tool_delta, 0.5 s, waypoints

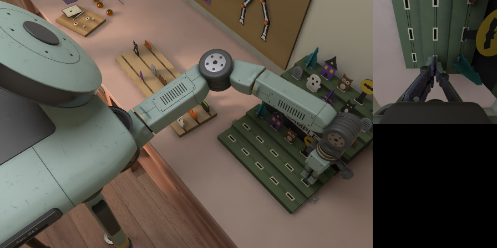R 381 910 434, 0 100 0, 79 0 61, 2. Base. Camera 1800, 0 83 56, 100 -1 0

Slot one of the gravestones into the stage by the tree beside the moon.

R500501525500500500498 B500500500
